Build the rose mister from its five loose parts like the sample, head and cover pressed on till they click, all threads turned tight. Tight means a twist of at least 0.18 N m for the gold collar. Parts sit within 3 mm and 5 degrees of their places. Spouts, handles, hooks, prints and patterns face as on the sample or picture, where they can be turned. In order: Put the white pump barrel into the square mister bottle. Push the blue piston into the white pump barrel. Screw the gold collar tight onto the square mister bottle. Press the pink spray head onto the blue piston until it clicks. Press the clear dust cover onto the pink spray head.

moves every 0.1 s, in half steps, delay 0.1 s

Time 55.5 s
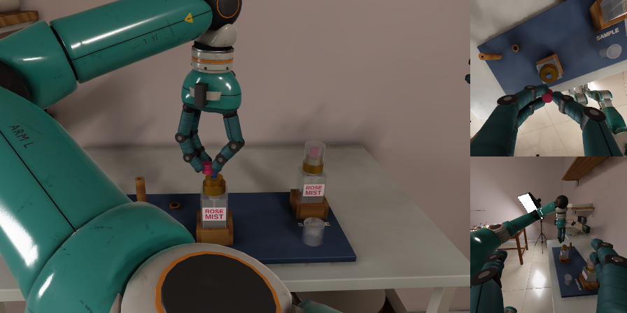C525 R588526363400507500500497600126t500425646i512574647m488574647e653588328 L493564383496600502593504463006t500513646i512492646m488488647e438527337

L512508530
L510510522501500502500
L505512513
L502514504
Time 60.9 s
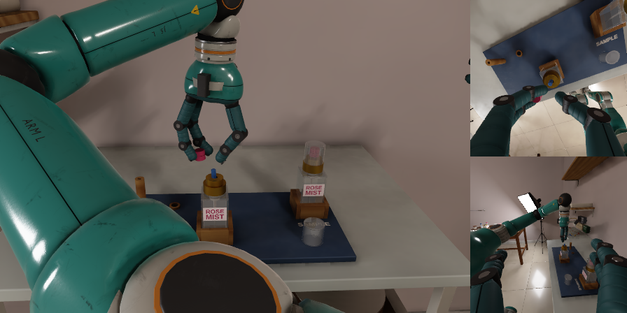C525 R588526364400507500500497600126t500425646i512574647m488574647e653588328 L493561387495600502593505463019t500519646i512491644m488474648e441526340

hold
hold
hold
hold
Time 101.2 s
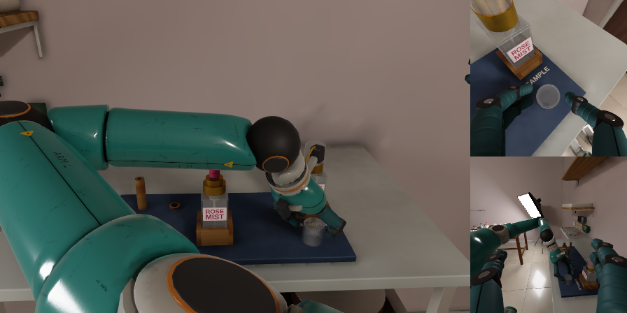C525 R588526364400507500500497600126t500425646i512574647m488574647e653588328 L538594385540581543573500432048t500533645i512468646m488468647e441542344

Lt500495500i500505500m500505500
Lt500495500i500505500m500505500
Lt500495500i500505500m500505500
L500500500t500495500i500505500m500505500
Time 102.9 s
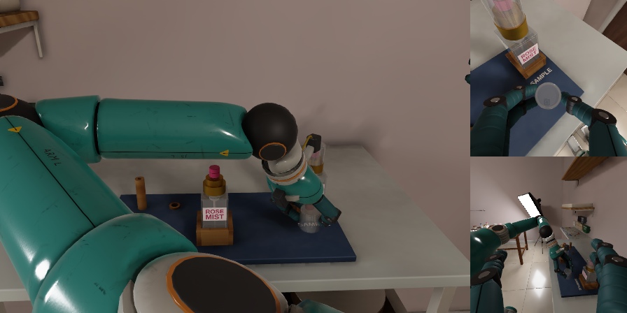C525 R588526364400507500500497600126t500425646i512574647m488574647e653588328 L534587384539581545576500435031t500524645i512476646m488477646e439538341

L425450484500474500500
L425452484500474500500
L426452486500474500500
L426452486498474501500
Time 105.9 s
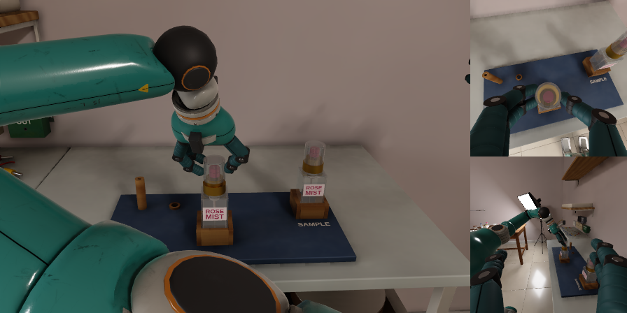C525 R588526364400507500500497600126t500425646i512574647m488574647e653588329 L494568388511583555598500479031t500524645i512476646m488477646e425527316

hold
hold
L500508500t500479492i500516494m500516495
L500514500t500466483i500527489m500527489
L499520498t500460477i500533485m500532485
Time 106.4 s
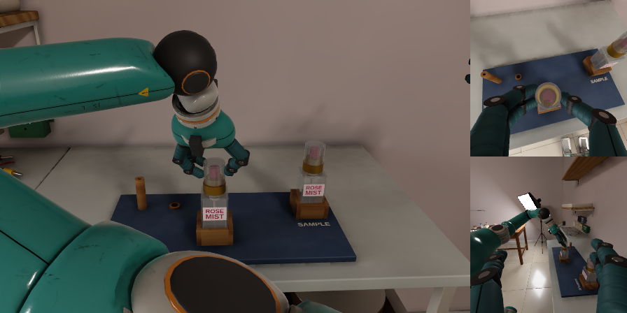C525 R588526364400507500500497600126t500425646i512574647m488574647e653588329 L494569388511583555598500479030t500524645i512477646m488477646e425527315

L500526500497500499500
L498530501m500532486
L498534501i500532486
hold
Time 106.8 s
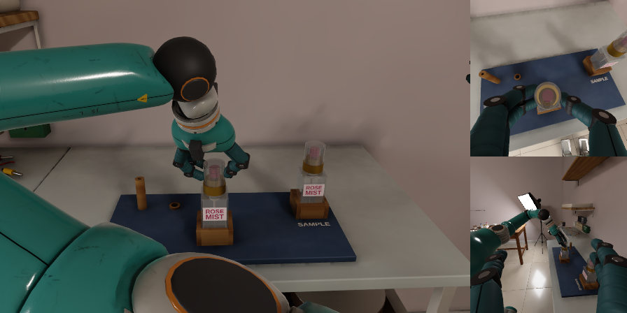C525 R588526363400507500500497600126t500425646i512574647m488574647e653588328 L494570388512582556598500479028t500522644i512477646m488478645e424527315

hold
hold
L498516501
L498502501t500470485i500525490m500525491
L499502503t500489497i500509498m500509498
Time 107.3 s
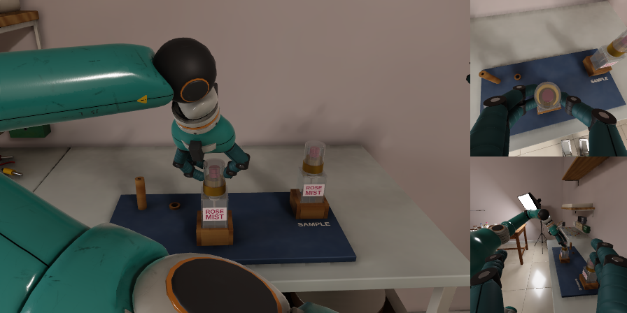C525 R588526363400507500500497600126t500425646i512574647m488574647e653588328 L494570388512582556598500479028t500522644i512477646m488478645e424528315

Lt500501500i500499500m500499500
Lt500502500i500498500m500498500
Lt500502500i500497500m500497500
Lt500502500i500497500m500497500
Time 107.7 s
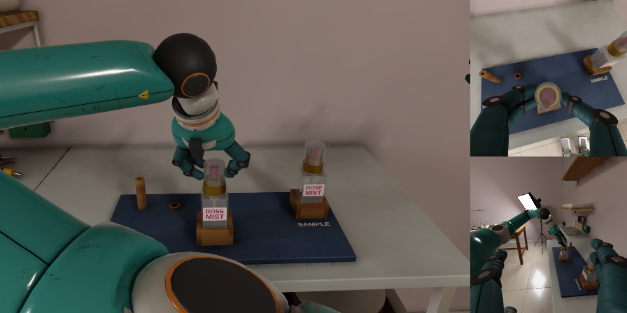C525 R588526363400507500500497600126t500425646i512574647m488574647e653588329 L494570388512583554598500479032t500525644i512475646m488476646e425528315

L500498500t500503500i500496500m500496500
L500484500t500514500i500488500m500488500
L500468500t500517501i500485500m500484501
L499448494i500487500
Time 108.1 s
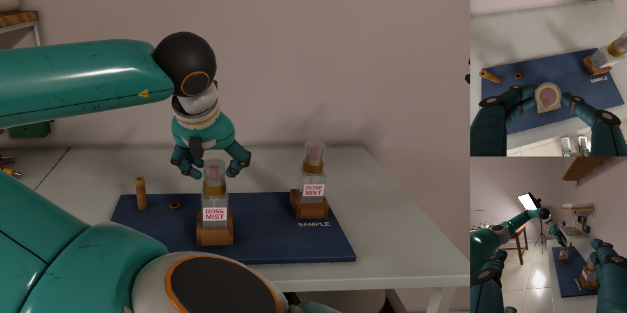C525 R588526364400507500500497600126t500425646i512574647m488574647e653588329 L494569388512583554598500479042t500530644i512470646m488471646e425527315

L497432486
L494430476
L493436470
L495450473
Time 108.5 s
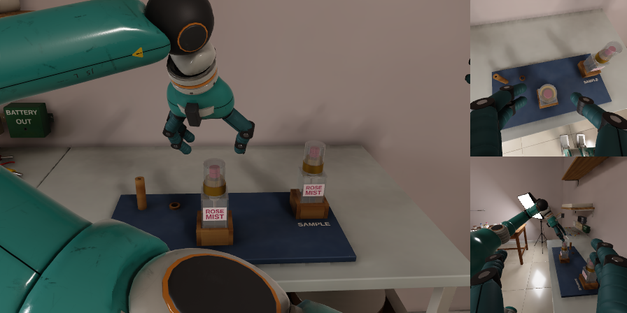C525 R588526364400507500500497600126t500425646i512574647m488574647e653588329 L494556385512583554598500479069t500544645i512458646m488458647e425526315

L498468483
L499486494
L499496498
hold
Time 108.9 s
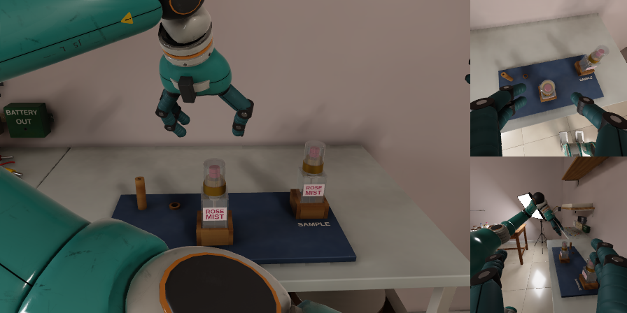C525 R588526364400507500500497600126t500425646i512574647m488574647e653588329 L493548381512583554598500479069t500544645i512458646m488458647e425525313

hold
hold
hold
hold
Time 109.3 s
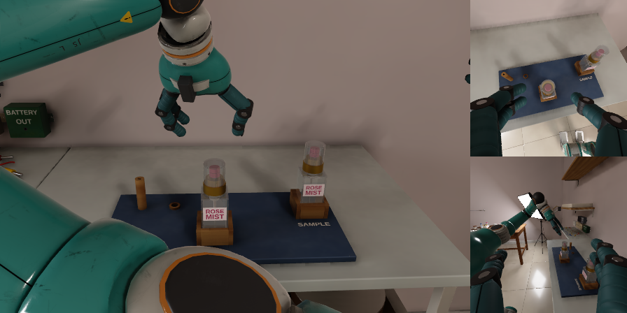C525 R588526364400507500500497600126t500425646i512574647m488574647e653588329 L493548381512583554598500479069t500544645i512458646m488458647e425525313

hold
hold
hold
hold
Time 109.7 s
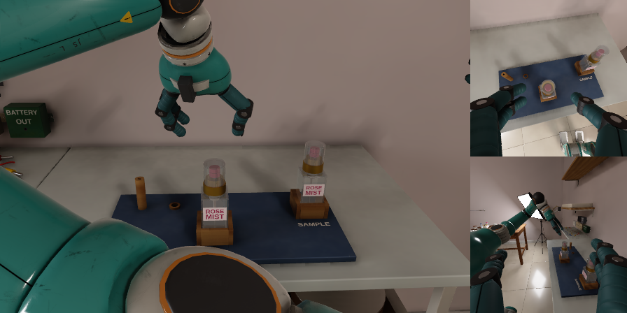C525 R588526364400507500500497600126t500425646i512574647m488574647e653588329 L493548381512583554598500479069t500544645i512458646m488458647e425525313

done
